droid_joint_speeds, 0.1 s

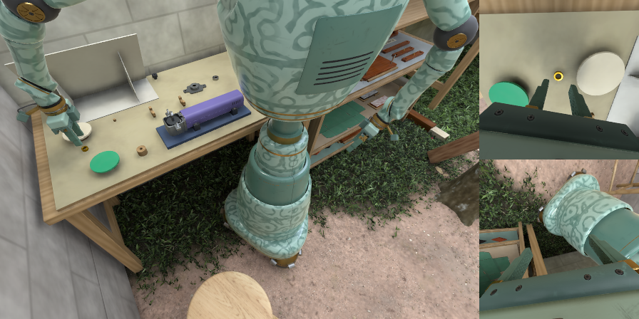R joints -31 40 -36 60 -53 27 -117, -23 -343 644, 11 44 -89, -53 78 32, 110. L joints 48 78 -112 56 145 -40 -127, 208 679 830, 0 -1 -100, 100 -3 0, 40. Torso joints 455. Base. Camera -528 354 1408, 60 -21 -77, -34 -94 -1

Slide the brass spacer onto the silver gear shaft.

[0.00, 0.00, 0.00, 0.00, 0.00, 0.00, 0.01, 0.00, 0.00, 0.00, 0.00, -0.01, 0.01, 0.00, -0.01, 0.64, 0.000, 0.000, 0.000, 0.00]
